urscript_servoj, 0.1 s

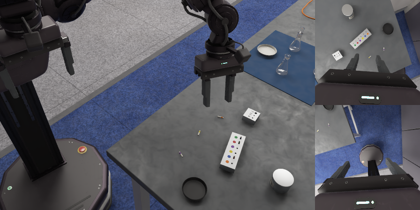R joints 148 3 -102 89 -84 58 173, 373 52 294, 0 0 -100, 0 -100 0, 110. L joints -20 130 12 94 -51 35 108, 537 416 156, 28 -13 -95, -29 -96 4, 51. Torso joints 640. Camera 896 -31 715, -56 40 -72, 58 81 0
servoj([2.5823, 0.0454, -1.7868, 1.5483, -1.4621, 1.0106, 3.0146]) # right
rq_move(0) # right
servoj([-0.3521, 2.2738, 0.2045, 1.6441, -0.8858, 0.6131, 1.8802]) # left
rq_move(136) # left
set_torso([0.640])

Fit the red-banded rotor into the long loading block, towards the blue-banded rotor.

servoj([2.5826, 0.0461, -1.7860, 1.5493, -1.4626, 1.0111, 3.0150]) # right
servoj([-0.5236, 2.2271, 0.2833, 1.5443, -0.6720, 0.5671, 1.7919]) # left
rq_move(185) # left
